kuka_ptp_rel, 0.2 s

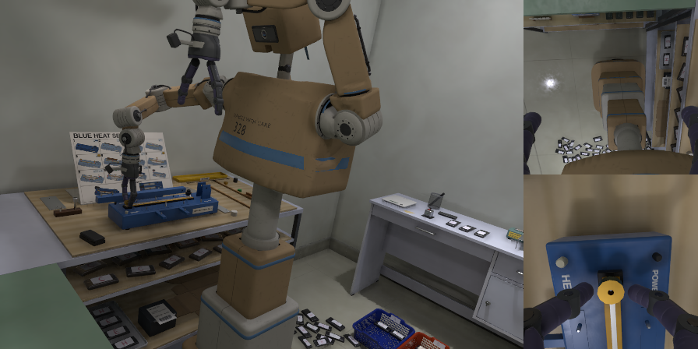R joints 44 75 -67 112 -73 -18 -143, 255 -450 98, 0 0 -100, -10 -100 0, 31, tips 0 -24 146, 0 24 147. L joints 159 -8 -130 81 -48 74 -87, 342 59 524, 0 0 -100, 0 -100 0, 126, tips 0 75 146, 0 -74 147. Torso joints 656. Base. Camera 821 755 600, -69 -67 -25, -72 68 15

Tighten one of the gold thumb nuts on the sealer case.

R: PTP_REL {A1 -0.01, A2 -0.09, A3 0.02, A4 -0.17, A5 0.00, A6 -0.01, A7 -0.09}
R: GRIP(29.4)
R: SET_thumb({thumb_x 0.0, thumb_y 3.0, thumb_z -0.1})
R: SET_index({index_x 0.0, index_y -3.6, index_z 0.3})
